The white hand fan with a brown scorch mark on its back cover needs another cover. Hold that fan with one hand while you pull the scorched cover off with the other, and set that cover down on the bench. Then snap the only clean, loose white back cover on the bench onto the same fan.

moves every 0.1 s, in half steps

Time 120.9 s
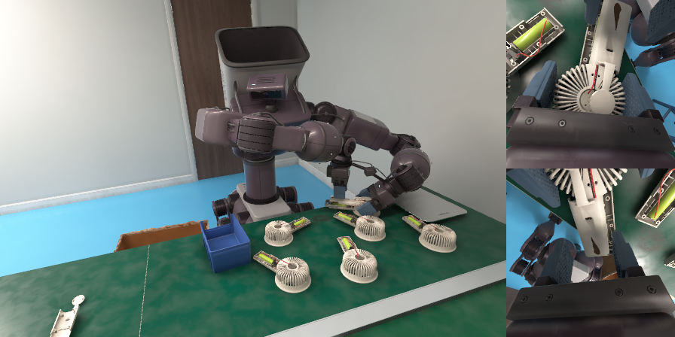C521 R574623478501600500461500408054e503551435 L586631470425562523529500596082e659603537

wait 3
R500506497
R500506497501500502500
hold
hold
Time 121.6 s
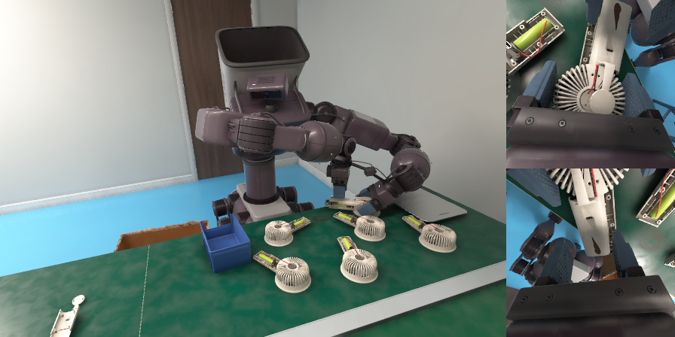C521 R573623478500600500461500408054e503551435 L586631470425562523529500596082e659603537

R513516487497498502497
R521528481494496502497
R519536482494496502500
R510536487497498502500
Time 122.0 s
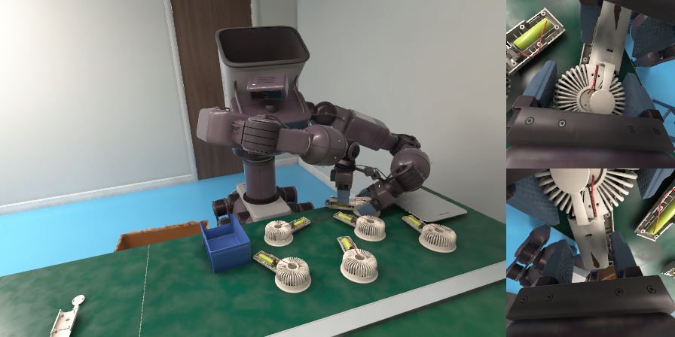C521 R576627476498600497463496407051e506553436 L586631470425562523529500596082e659603537

R505524493498500501500
R503512495500500500482
hold
hold
